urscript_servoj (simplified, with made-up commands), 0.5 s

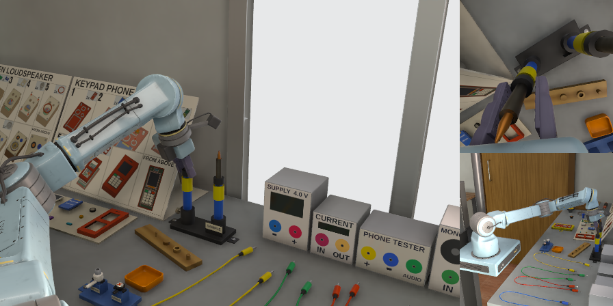R joints -58 92 -115 83 58 114 138, 655 219 145, 33 -13 -93, -33 -94 1, 30. Torso joints 499. Camera -170 -381 568, 80 48 -35, 52 -85 2
servoj([-1.0149, 1.5988, -2.0014, 1.4490, 1.0141, 1.9971, 2.4090])
rq_move(147)
set_torso([0.499])

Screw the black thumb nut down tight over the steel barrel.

servoj([-0.9715, 1.3985, -1.7221, 1.4707, 1.1223, 1.8962, 1.4548])
